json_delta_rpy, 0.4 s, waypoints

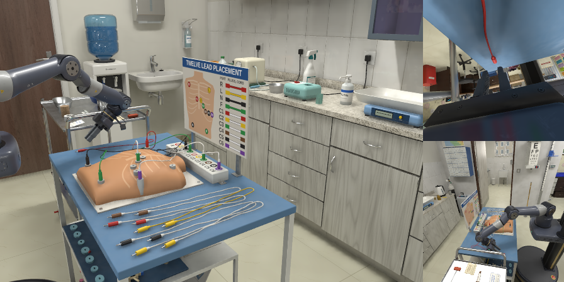R 476 289 56, -74 1 -67, 0 -100 -1, 21. Base. Camera 103 -1300 563, 51 79 -32, 84 -55 -1

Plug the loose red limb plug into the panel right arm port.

{"arm": {"position": {"x": -32.9, "y": -4.7, "z": -31.8}, "rotation": {"roll": 0.1, "pitch": 4.1, "yaw": -0.8}}, "base": {"forward": 0.0, "left": 0.1, "turn_left": 0.0}}
